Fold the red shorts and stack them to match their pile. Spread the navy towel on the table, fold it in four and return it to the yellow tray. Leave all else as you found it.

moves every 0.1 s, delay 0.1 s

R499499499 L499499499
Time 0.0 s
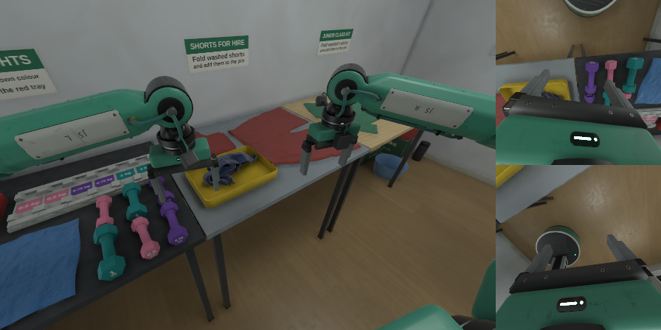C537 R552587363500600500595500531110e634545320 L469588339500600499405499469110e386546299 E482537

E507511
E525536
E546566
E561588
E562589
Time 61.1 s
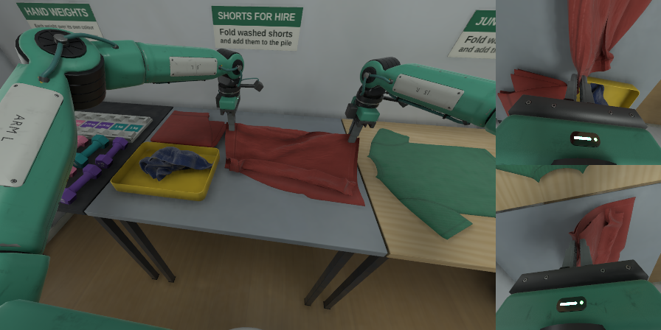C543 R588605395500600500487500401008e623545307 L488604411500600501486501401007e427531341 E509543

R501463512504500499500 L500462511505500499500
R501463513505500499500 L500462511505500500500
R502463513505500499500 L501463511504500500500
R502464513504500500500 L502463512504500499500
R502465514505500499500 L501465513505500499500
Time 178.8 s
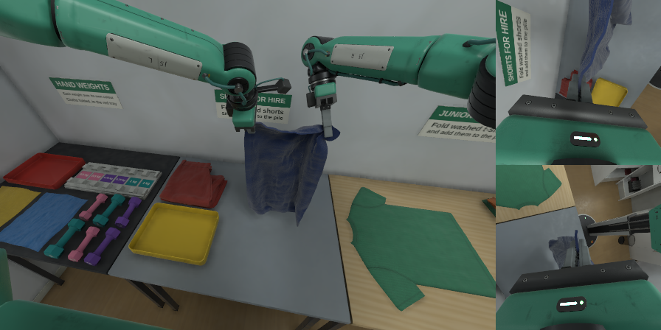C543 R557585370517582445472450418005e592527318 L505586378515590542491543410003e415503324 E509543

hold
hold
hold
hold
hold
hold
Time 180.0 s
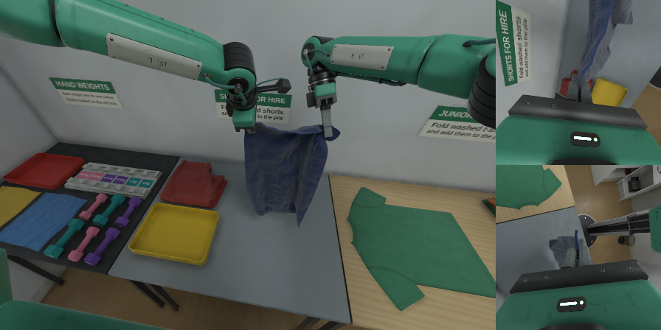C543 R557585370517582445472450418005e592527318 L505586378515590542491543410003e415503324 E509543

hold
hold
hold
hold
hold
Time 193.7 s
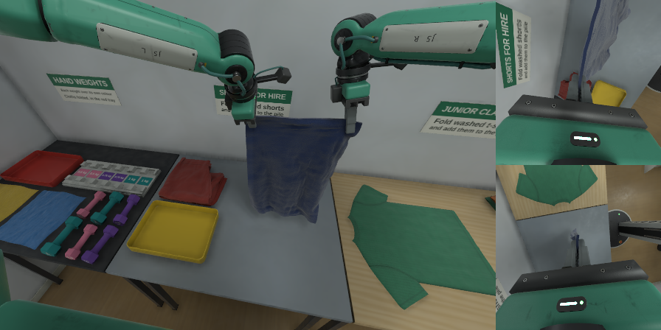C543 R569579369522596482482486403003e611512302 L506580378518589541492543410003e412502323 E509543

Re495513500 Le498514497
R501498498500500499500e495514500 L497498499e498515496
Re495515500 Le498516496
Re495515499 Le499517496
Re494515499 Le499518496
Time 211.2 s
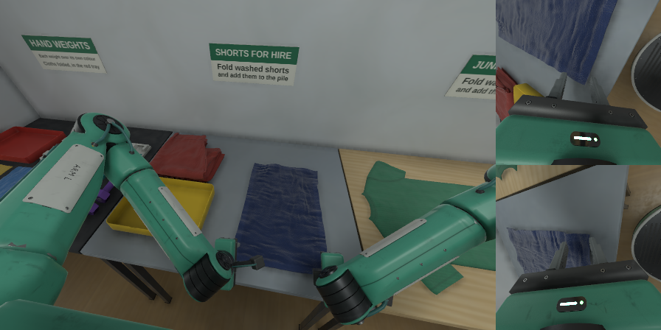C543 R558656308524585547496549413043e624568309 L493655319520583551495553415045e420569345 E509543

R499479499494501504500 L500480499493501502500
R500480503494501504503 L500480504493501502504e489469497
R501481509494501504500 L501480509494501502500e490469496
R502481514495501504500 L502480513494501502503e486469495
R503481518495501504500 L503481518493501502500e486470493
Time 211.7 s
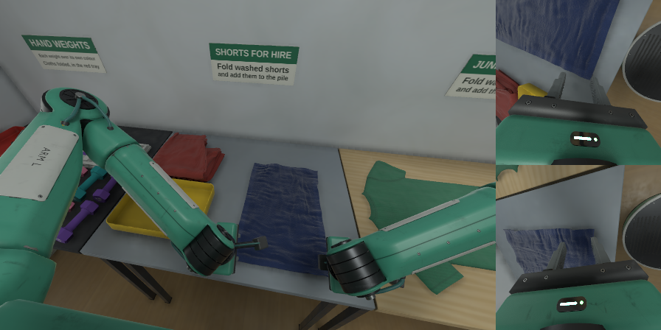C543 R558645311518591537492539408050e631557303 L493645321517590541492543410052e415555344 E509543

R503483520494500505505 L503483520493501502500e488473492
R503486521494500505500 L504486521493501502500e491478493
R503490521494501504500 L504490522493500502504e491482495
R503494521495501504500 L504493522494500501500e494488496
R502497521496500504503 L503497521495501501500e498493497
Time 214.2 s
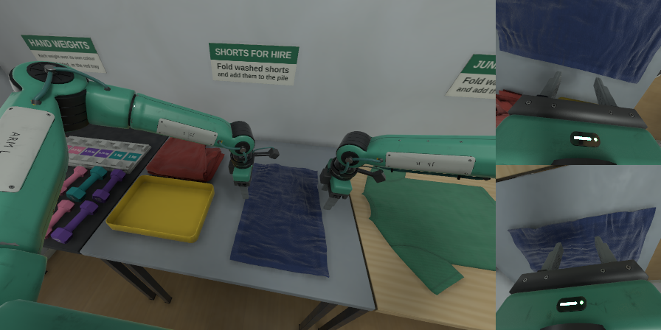C543 R565637357495600507484506401064e635548297 L501637367508600505485506401065e415543342 E509543

hold
L499500500500500500497
R499503501 L500503501500500500497
R500507502499500500497 L500507502
R500510503 L501511504499500501500
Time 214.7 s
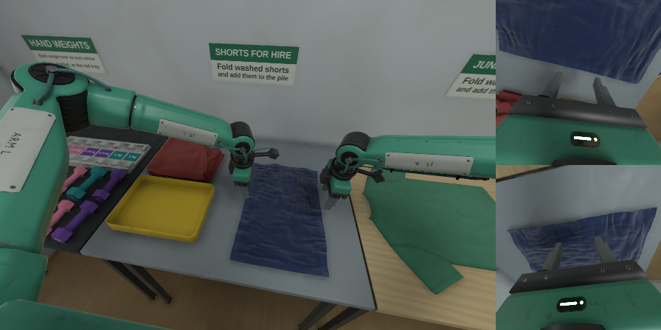C543 R565638357495600506484506401063e635549298 L502638367508600505485506401062e415543342 E509543

R500512504499500500500 L501513505499500501496
R500515505499500500500 L502514505499500501500
R500516504498500500495 L501516505499500500497
R500517504 L501517505498500500500
R500519503498499501497 L501519504498500501497
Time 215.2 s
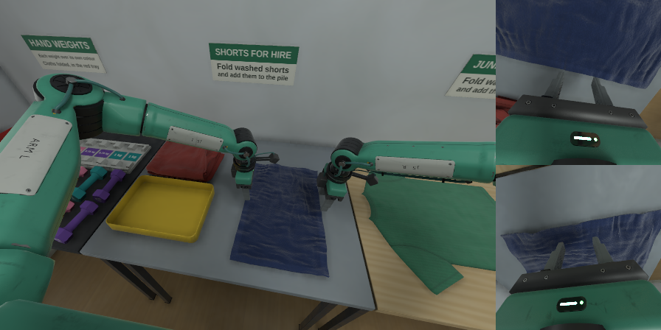C543 R565646360495600503484502401056e633553300 L502646370507600502485503401055e418549344 E509543

R500519503 L501519504499500501500
R500519502499500500500e493510507 L500519502499500501500
R500518501499500500500e493510507 L500518501
R500517501e492510507 L500517501
R500516500e495510505 L500516501
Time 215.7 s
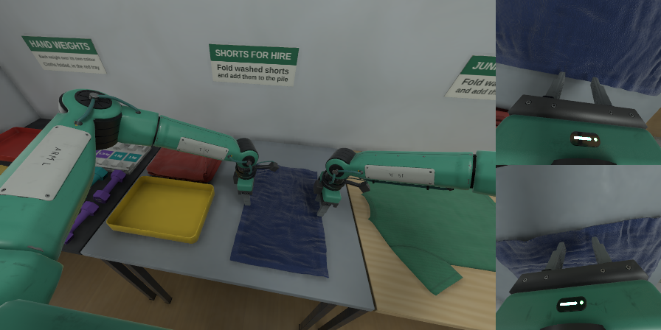C543 R565657361494600501485500401053e630560303 L503657372506600500485500401052e422556345 E509543

R500514500500500500497 L499515500500500500497
R500511500 L499511500500500500497
R500510499 L499510499
R499507499 L499507499
R499505499 L499506499
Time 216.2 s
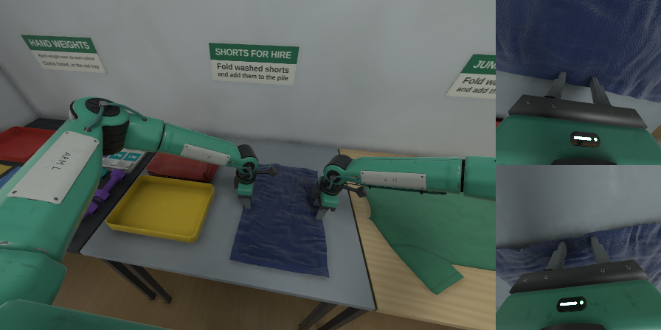C543 R565664362494600500485499401050e629563305 L503663372505600499485500401049e424561346 E509543

R500504499 L500504500
R500503499 L500503499
hold
R500502500
hold
R500502499
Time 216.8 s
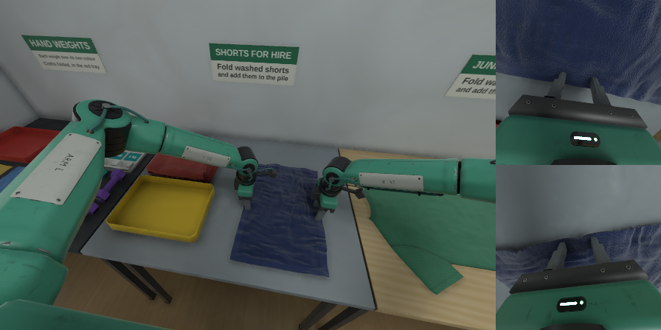C543 R565665362494600500485500401050e628564305 L503665373506600500486500401049e424562346 E509543

R500502499500500500493 L500502499500500500494
hold
hold
hold
R500502499500500500494 L499502499500500500493
hold
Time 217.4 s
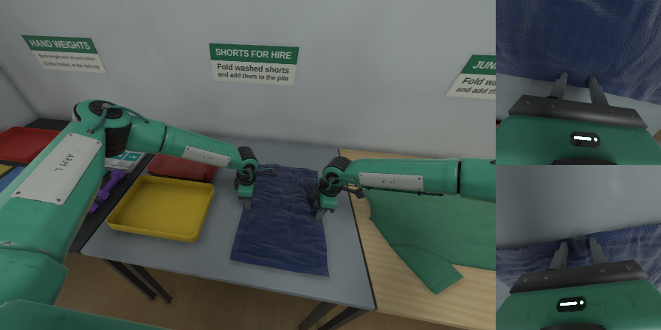C543 R565665362494600501485500401043e628564305 L503665373506600499486500401044e424562346 E509543

R500502499500500500493 L499502499500500500494
hold
R500502499500501500494 L499502499500501500493
hold
L499502499500500500500
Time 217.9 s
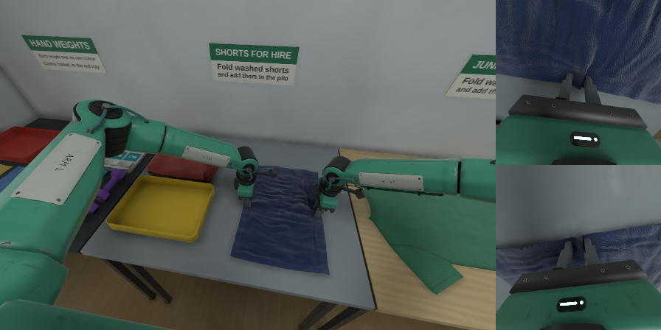C543 R565665362494600501485500401025e628564305 L503665373506600499485500401024e424562346 E509543

R500502499500500500493 L499502499500500500494
hold
R500501499500500500494 L499502499500500500493
hold
R500502498500500500494 L500502498500500500495
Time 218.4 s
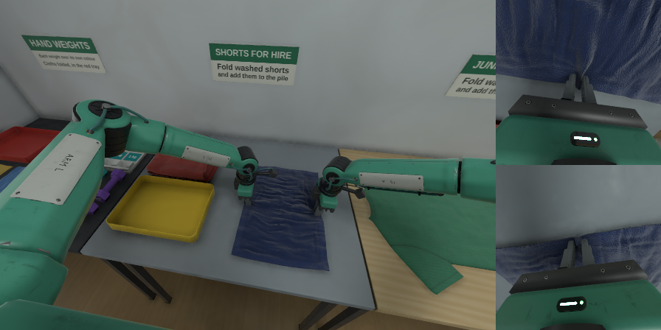C543 R565665362494600501485500401014e628564305 L503665373506600500485500401013e424562346 E509543

hold
hold
L499502498
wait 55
R499498499 L499498498
R499493498 L499494498
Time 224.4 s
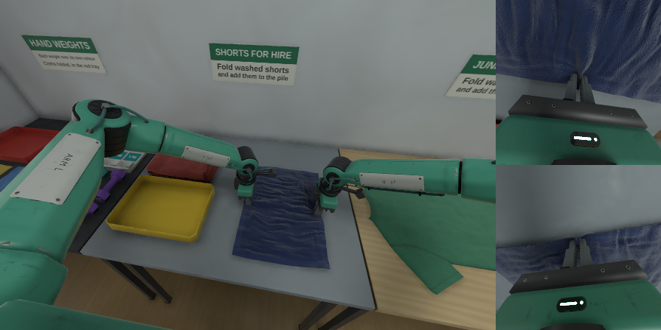C543 R565665362494600501485500401007e629564305 L503665373506600500485501401008e424562346 E509543

R499489499e500500500 L500490499e501494500
R500487499e499494501 L500487499e502491500
R500486498e499491501 L500486498500500500495e501492500
R500485499e501493499 L499486498
R499483499 L499483499
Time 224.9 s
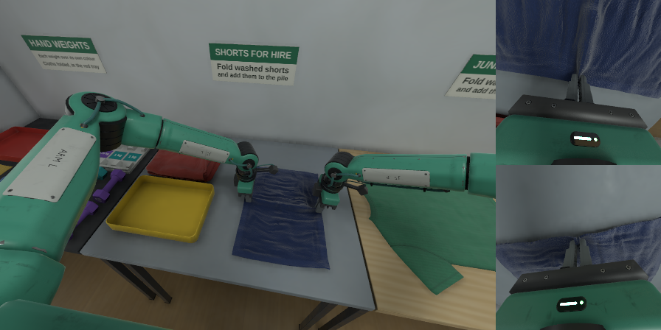C543 R565660362494600501485500401007e629561304 L503659372505600499485500401004e423558346 E509543

R499483499 L500482499
R500482499 L500482499
R500481499 L500481499
R499480499 L500480499
R499478500 L499479499
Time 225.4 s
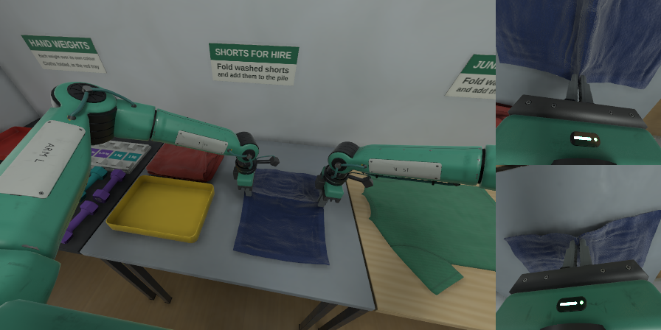C543 R565651362494600501485500401007e631557303 L503650372506600499485500401004e421553345 E509543

R499477500 L499478499
R499477499 L499477499
R500477499501499499500 L500476499
R500476499 L500476499501500500500
R500475499e500487498 L500475499
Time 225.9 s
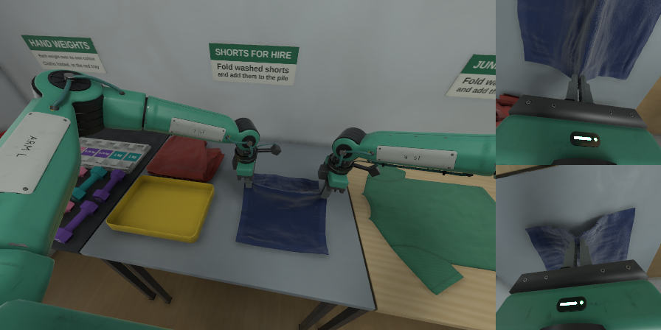C543 R565639362495600501485501401007e632551301 L503638372506600500485500401004e419547344 E509543

R499474499e499485498 L500475499
R499474500 L499475499
R499475500 L499475500
R499475500501500500500 L500475500e499487497
R500476500 L500476500501500500500e500487497
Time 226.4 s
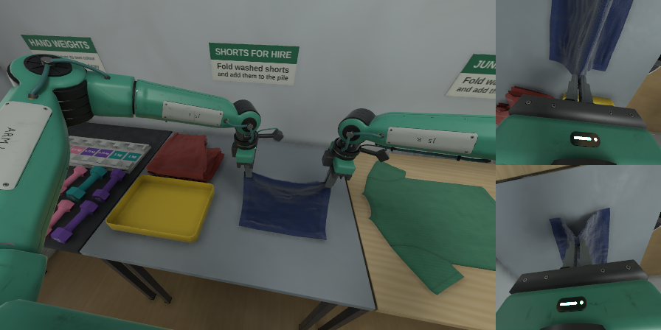C543 R565626362495600502485501401007e633544299 L503626373506600500485501401004e417540342 E509543

R500475502503501500500 L500475502503500499500e499488497
R501474505504501499500 L500474505504499499500
R501473509505500499500 L501473510505499499500
R501474513505500499500 L502473513505500500500
R502476516505500499500 L502476516505500500500
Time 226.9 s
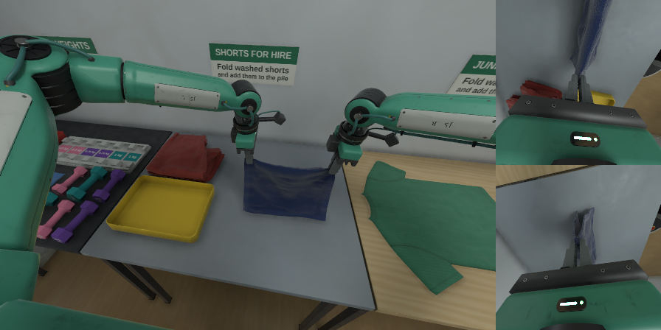C543 R566614365495600507485506401007e634538296 L504613375507600506486507401004e416533340 E509543

R502481517505500499500 L502481517505500499500
R503487517505501499500 L502488517506500499500
R502493517505501499500 L502493517506500499500
R502497517504500499500 L502496517505499499500
R502498518504500500500 L502498518504499499500
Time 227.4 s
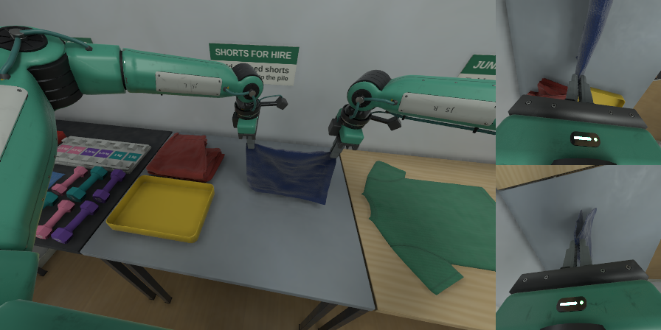C543 R567605375497599517484516403007e632536297 L505605386508599515486516402004e417530339 E509543

R503499518504500500500 L502499518504500499500
R503499518504500499500 L503499518504500499500e510502503
R502499518503500499500 L503499518504500500500
R502498517503500500500 L502498518504500500500
R503498517504500500500e491500508 L502499517504500499500
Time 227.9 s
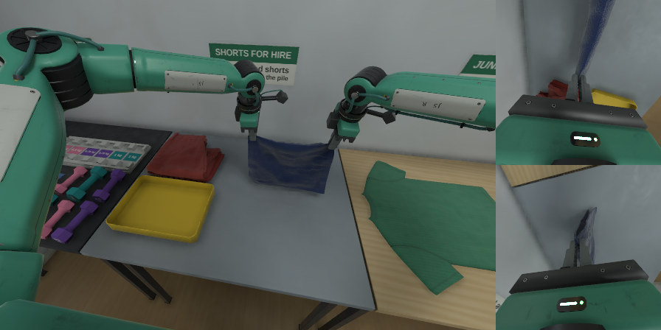C543 R568605385498598522484521404007e629537300 L507605395509597521487522403004e421531340 E509543

R502498518504500499500e490499508 L502498517
R502498517503501499500e490503509 L501498517503499500500
R502499515502501500500 L501499516503499500500
R502499514503500500500 L502499514503500499500
R502499514 L502498514503500499500
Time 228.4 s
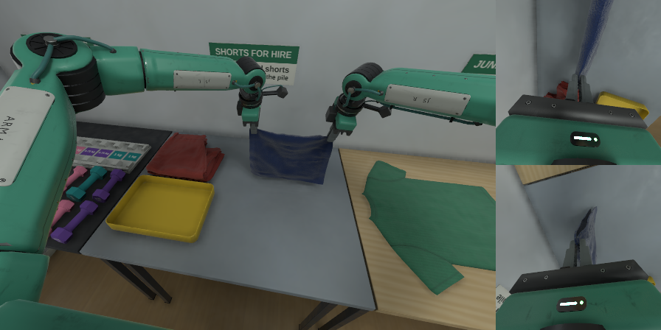C543 R570604394499596527484526405007e625537303 L508604405509596525487526404004e425533341 E509543

R502499513502500499500 L501498513503500500500
R501499511502500499500 L501499511503500500500
R500499506 L501499506
hold
hold
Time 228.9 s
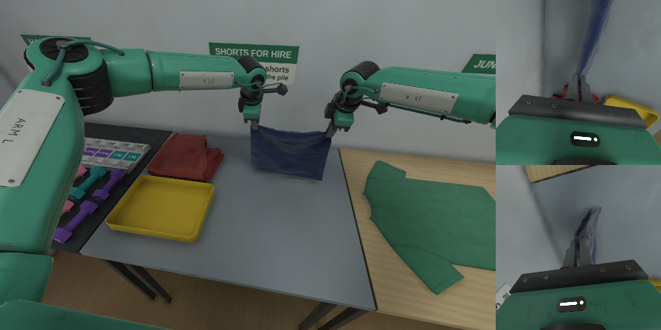C543 R571605401499595530484529406007e623538306 L509604411510595529487530405004e428534342 E509543

hold
hold
hold
L499499499
hold
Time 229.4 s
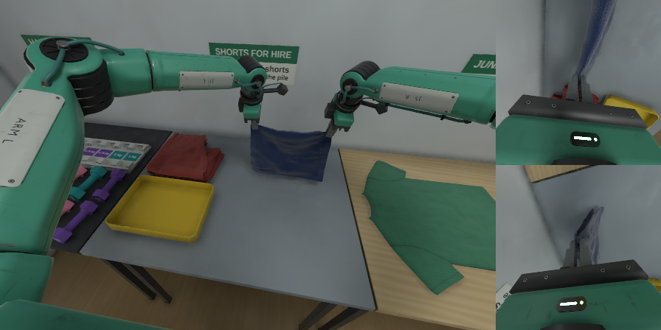C543 R571604401499595530484529406007e623538306 L509604411510595529487530405004e428534342 E509543

hold
hold
hold
hold
hold
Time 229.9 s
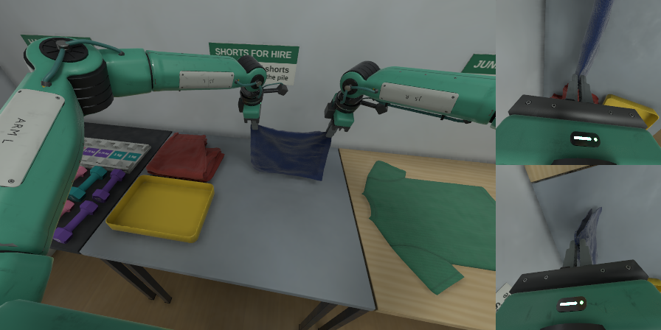C543 R571604401499595530484529406007e623538306 L509604411510595529487530405004e428534342 E509543

hold
hold
hold
hold
hold
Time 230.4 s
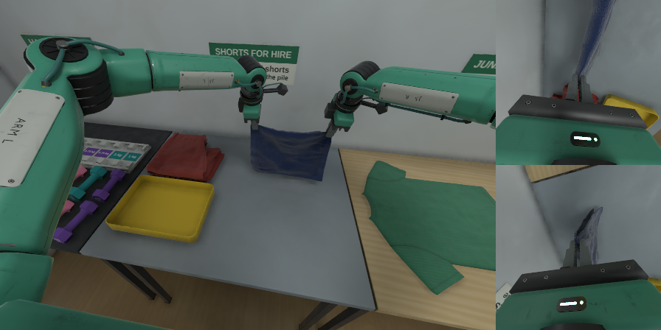C543 R571604401499595530484529406007e623538306 L509604411510595529487530405004e428534342 E509543

hold
hold
hold
hold
hold
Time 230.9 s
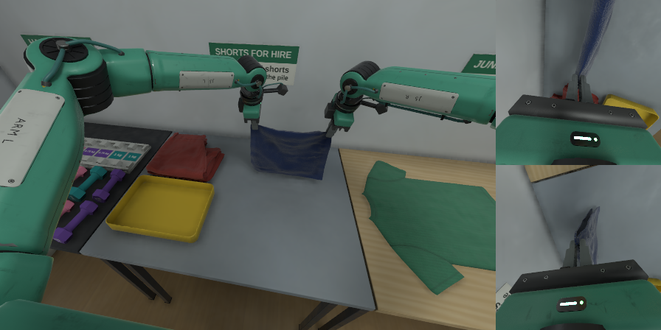C543 R571604401499595530484529406007e623538306 L509604411510595529487530405004e428534342 E509543

hold
hold
hold
hold
hold
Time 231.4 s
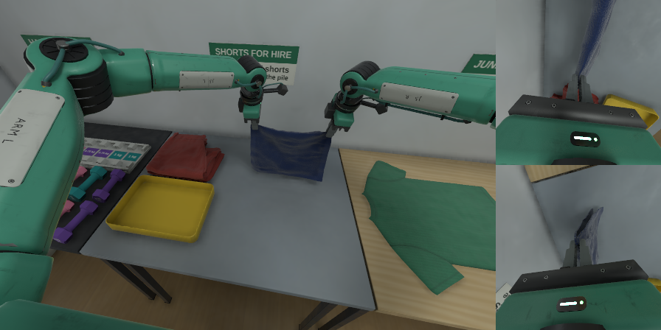C543 R571604401499595530484529406007e623538306 L509604411510595529487530405004e428534342 E509543

R500499498
R499501495501500500500 L499501496
R499504492 L498504492501500500500
R498505490502500500500 L498506490502500499500
R498506489 L497506489503500499500
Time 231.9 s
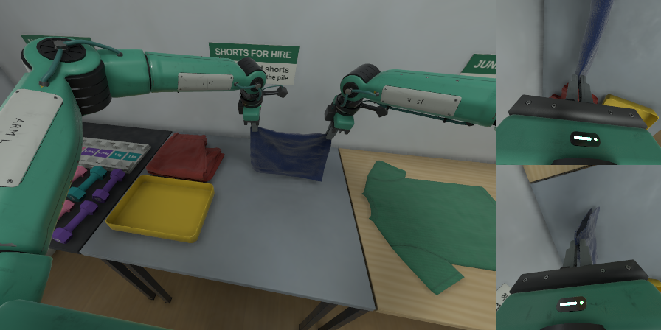C543 R571606399499595530484530406007e624538305 L509605410510595529487530406004e427534342 E509543

R498507488502500499500 L497508488
R498509487503500499500 L497509487503500500500
R498509486503500500500 L497510486503499500500
R499510485503501500500 L497509486503499499500
R498511485503501499500 L497511485503500499500e496499499
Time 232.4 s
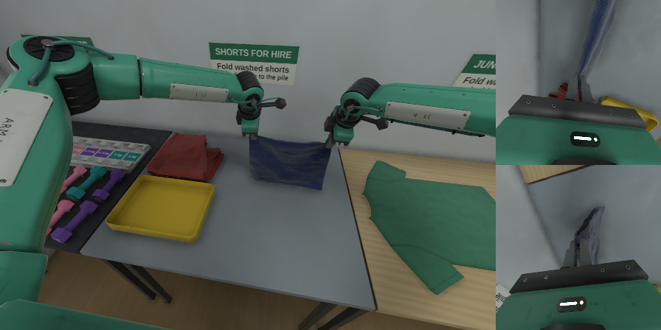C543 R570610393500594535484534407007e628539302 L508610404510594534488535407004e423534341 E509543

R497512484503500499500 L497512484503500500500
R497512484 L497513484503500500500
R498513483502500500500e505502496 L497513483
R498515483503500500500 L497514483502500499500
R497515482503500499500 L496515482503500499500
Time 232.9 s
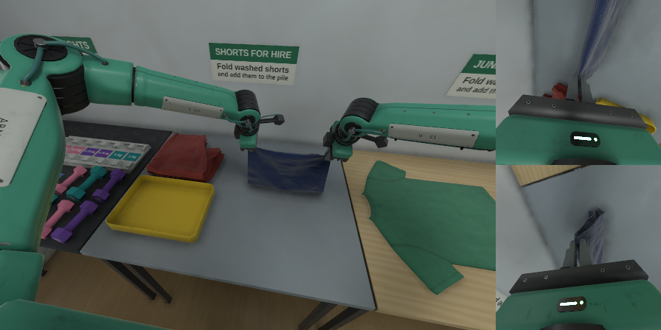C543 R569618385501592539484539409007e632540299 L506618395511592538488539409004e419533341 E509543

R497516481502500499500 L496516482503500500500
R496516482503500500500 L497517482503500500500
R497517482503500500500 L497518481503500500500
R497517481503501499500 L497518481503500499500
R497517481503501499500 L497517481503499499500
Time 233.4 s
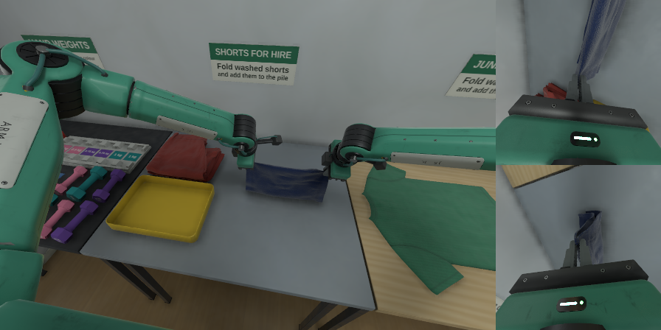C543 R568626376501590544484543411007e635544296 L505626387511590542489543411004e417535341 E509543

R497517481503500499500 L496517481503499500500
R497517481503500500500 L496518481503500500500e503509503
R497518481503500500500 L497518481503500499500e503510503
R497518481 L497517481503500499500
R497517481502500499500 L497517481503500500500
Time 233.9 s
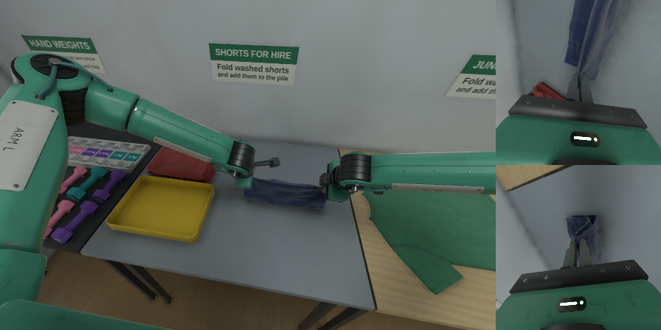C543 R566638365502587549484548414007e638550295 L503638376512587547490548413004e417540342 E509543

R497516481503500499500e501511500 L497517481504500500500
R497516481504500499500 L497516481504499499500
R497516482504501499500 L496516482503499499500
R497515482503501500500 L496516483503500500500
R497515483503500500500 L497516483503500500500
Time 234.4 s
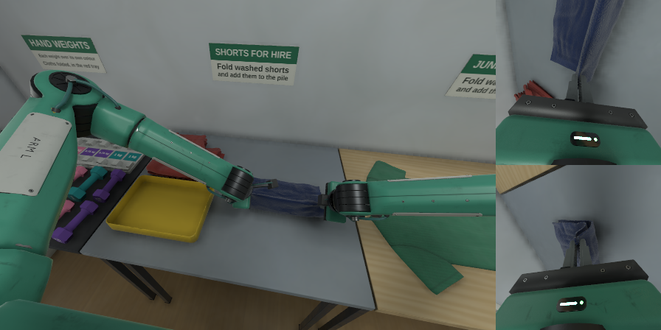C543 R565647356504585553484553417007e640556294 L502647366513585552491553416004e417547343 E509543

R497514483 L498514483503500500500e505512503
R497513484502500499500 L497513484503500500500
R497512485503500499500 L497513484503500499500
R498512485503500499500 L497513484503500499500
R498511485502500500500 L497511486503500500500
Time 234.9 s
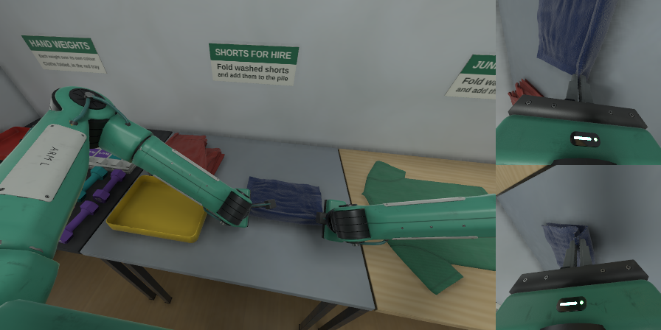C543 R563655348504582557485557419007e640564293 L500655358513582556491557418004e419555345 E509543

R498510486502501500500e498510501 L498509486
R498509487 L498509487502500500500
R497507488502500500500 L498508488
R498507488 L497507488502499499500
R498506489501500499500 L498506489e503507501
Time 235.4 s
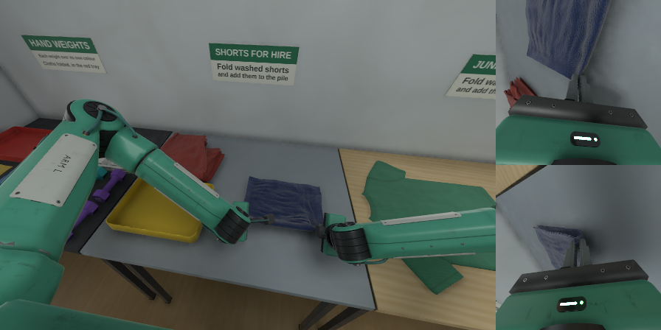C543 R562660341504580560484559421007e641570292 L499660351513580558491559420004e420562345 E509543

R499505491501500499500 L498505491
R499503494 L499503495501500500500
hold
L499499499
hold
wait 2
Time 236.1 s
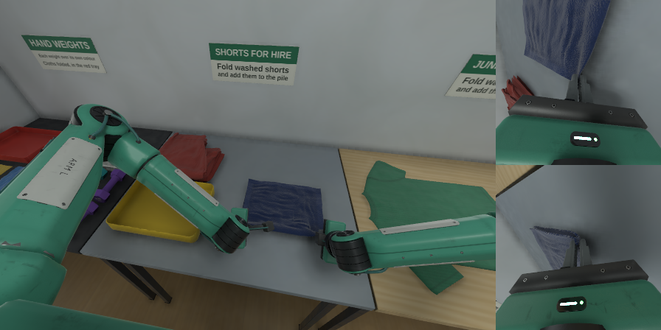C543 R562662338505580560485560422007e640573292 L499662348514579559492561421004e421565345 E509543

R499499500
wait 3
R499500498 L499500499500500500510
R499500498500500500513 L499500498500500500516
R499498497 L499499497
R500496498500500500523 L500497497500500500512
R500495498 L500495498
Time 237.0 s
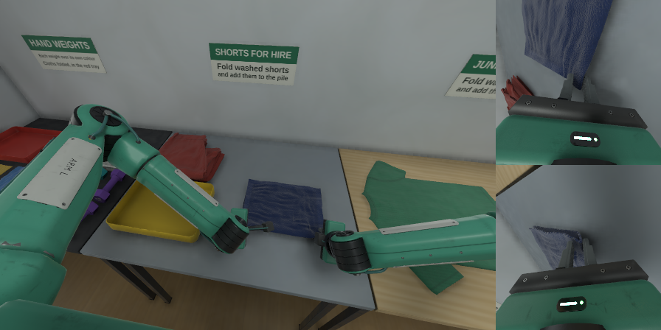C543 R562662338505580560485560422020e640573292 L499662348513580559492560421020e421565345 E509543

R499495498500500500504 L500495498500500500504
R499496498 L499496497
R499497497 L499498496
R499498494 L498499495
R499499492 L498499492
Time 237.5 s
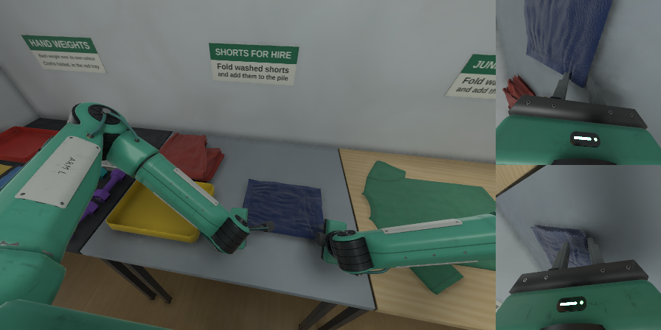C543 R562660337504580560485560421036e641572292 L499660347513580559492560421036e421564345 E509543

R498499491 L498499490
R498498490499500500503 L498498490499500500503
R498498489e500497501 L498498490
R498498490499500500500 L498497490
R498497490 L498498490499500500500
